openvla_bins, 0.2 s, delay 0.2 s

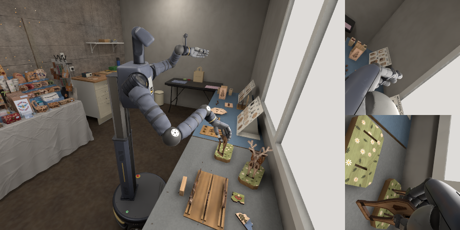R 314 159 981, 17 96 -22, 87 -4 49, 0, tips 18 43 122, 22 59 124, 5 57 121, -12 65 122, -28 67 109. L 266 -490 1226, 94 27 -19, -29 40 -87, 96, tips 15 12 123, 21 -106 124, 4 -106 125, -13 -107 122, -28 -104 102. Base. Camera 744, 3 -90 -43

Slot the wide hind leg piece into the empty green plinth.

142 116 150 125 99 120 0 128 128 128 128 128 128 128 128 128 128 128 128 128 128 128 128 128 128 128 128 128 255 128 128 128 128 128 128 128 128 128 128 128 128 128 128 128 128 128 128
